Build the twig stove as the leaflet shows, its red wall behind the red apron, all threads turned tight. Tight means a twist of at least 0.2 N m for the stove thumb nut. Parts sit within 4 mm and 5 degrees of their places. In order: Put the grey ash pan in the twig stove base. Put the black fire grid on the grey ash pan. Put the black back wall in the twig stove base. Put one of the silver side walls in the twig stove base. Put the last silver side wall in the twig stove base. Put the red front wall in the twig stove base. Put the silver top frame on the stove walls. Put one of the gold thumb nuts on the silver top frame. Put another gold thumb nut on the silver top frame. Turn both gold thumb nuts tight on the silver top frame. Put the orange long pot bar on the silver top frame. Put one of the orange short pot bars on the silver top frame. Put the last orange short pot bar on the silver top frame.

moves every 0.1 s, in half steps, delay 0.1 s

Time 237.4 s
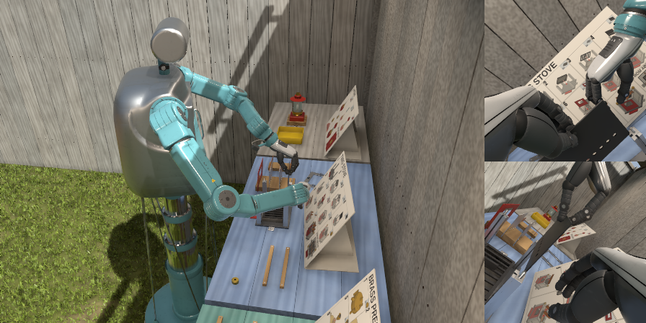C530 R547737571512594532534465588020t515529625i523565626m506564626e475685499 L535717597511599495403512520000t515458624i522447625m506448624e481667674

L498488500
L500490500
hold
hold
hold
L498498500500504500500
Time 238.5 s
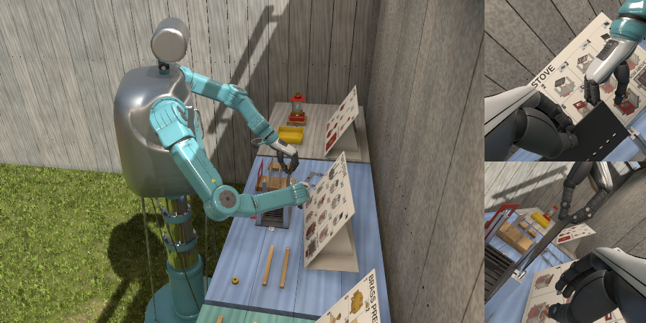C530 R547737571512594532534466588020t515529625i523565626m506564626e475685499 L535716597510599493404512525000t515458624i522447625m506448624e480666675

L500510498t505463478i496520490m498519488
L498510500
L498510500
L500510500
L500508500
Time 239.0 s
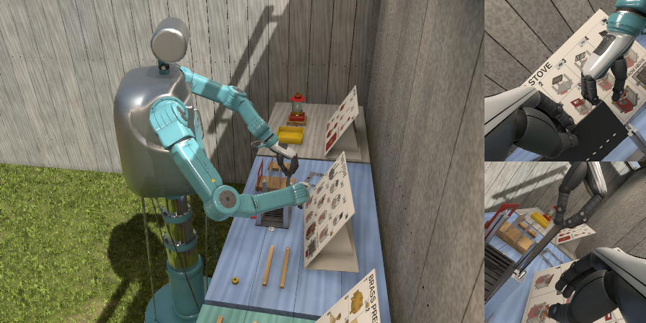C530 R547737571512594532534466588020t515529625i523565626m506564626e475685499 L535719597510599493404512525000t515458624i524447625m506448624e480668675

L500504500
hold
hold
L500516500
L500536500502498500500
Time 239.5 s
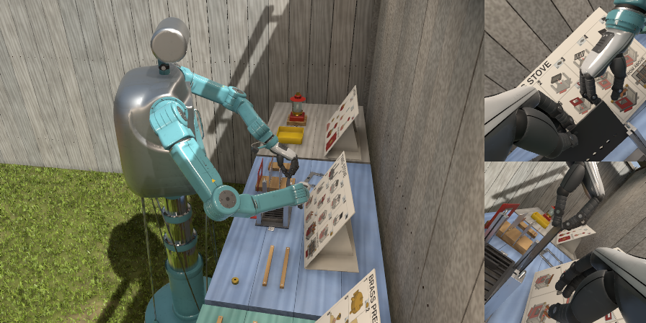C530 R547737571512594532534465588020t515529625i523565626m506564626e475685499 L535721597510599493404512525000t515458624i524447625m506448624e479669675

L498552500e493518487
L500558500
L500560500
L498558500
L498548500
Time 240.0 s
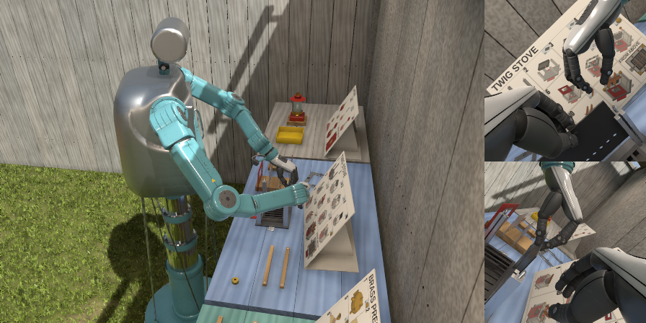C530 R547737571512594532534466588020t515529625i523565626m506564626e475685499 L535737597510599494404511524000t515458624i524447625m506448624e476675671

L500538500
L500528500
L500520500t503471485i496515493m499515492
L500512500t501490496i498505498m500505497
Lt500501500i499499500m501500500
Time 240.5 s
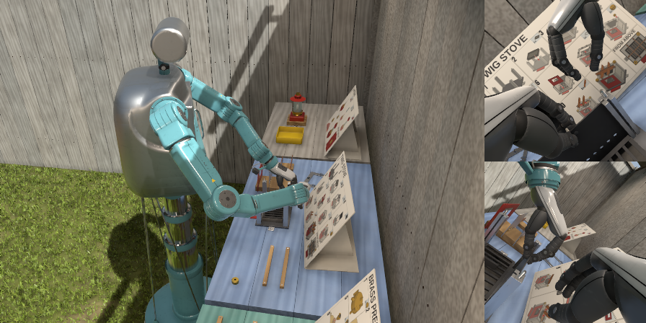C530 R547737571512594532534466588020t515529625i523565626m506564626e475685499 L535744597511599494404512524000t516459624i526447625m506448625e474679669

Lt500501500i499498500m501499500
Lt500501500i500498500m500498500
Lt500501500i500498500m499498500
Lt500505500i500495500m500494500
Lt500509500i500493500m500492500
hold
